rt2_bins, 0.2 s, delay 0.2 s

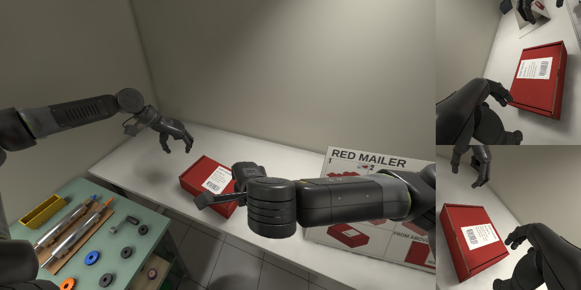R 371 48 995, 20 7 -98, 93 30 21, 62, tips 15 8 124, 24 85 125, 6 85 125, -10 41 66, -21 39 60. L 484 294 987, 6 3 -100, -41 91 0, 51, tips 15 -14 125, 24 -80 126, 7 -80 126, -10 -40 66, -21 -39 60. Base. Head 16 38. Camera 97 26 1387, 73 22 -65, 28 -96 -1

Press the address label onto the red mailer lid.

1 128 128 128 128 128 128 91 128 128 128 128 128 128 128 128 128 128 128 128 128 128 128 128 128 128 128 128 128 117 128 128 128 128 128 128 128 128 128 128 128 128 128 128 128 128 128 128 128 128
